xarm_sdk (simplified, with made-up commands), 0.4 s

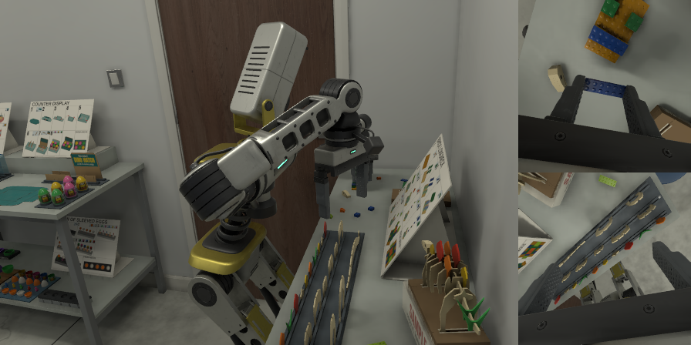R 340 -260 297, 0 0 -100, -41 -91 0, 110. L 243 461 59, 1 0 -100, 93 38 1, 47. Base. Camera 514 -1011 651, -40 85 -34, 92 39 -10
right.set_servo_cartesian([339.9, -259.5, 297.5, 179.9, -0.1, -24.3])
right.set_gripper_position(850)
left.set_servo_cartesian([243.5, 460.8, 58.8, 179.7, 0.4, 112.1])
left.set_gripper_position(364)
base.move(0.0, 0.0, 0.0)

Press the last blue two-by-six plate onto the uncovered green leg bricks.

right.set_servo_cartesian([339.9, -259.6, 297.7, 179.9, -0.2, -24.3])
left.set_servo_cartesian([219.4, 529.6, 49.9, 180.0, -0.1, 98.4])
left.set_gripper_position(286)
base.move(-0.1, -0.1, 0.0)
